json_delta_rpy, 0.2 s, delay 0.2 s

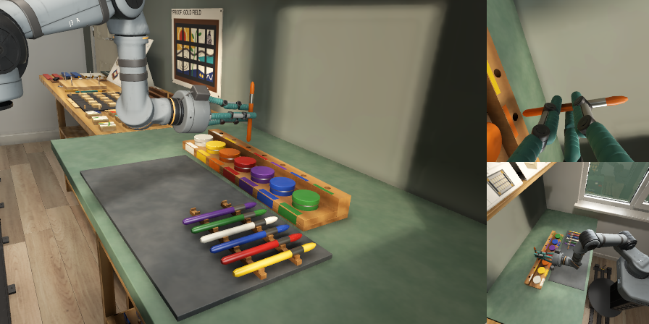R 744 57 942, 99 -1 -10, 10 48 87, 19. Base. Camera 183 -732 1158, 54 77 -34, 83 -56 5

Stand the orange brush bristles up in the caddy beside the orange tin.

{"arm": {"position": {"x": -0.4, "y": -0.5, "z": -8.8}, "rotation": {"roll": -0.7, "pitch": 0.5, "yaw": 0.0}, "grip": 0.00}}
